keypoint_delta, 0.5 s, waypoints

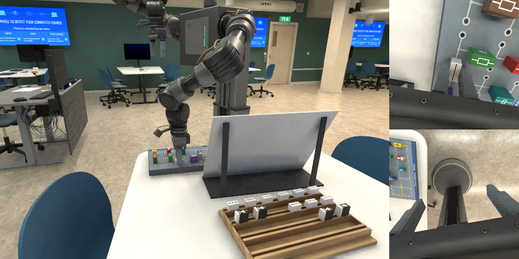R -187 24 1266, 0 100 0, -53 0 85, 110. L -65 436 886, 0 100 0, -19 0 98, 16. Base. Camera 479, 0 32 95, 100 0 0

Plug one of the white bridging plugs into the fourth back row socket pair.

R501500501499499499499499499 L499497499497500520504500481 B500500500
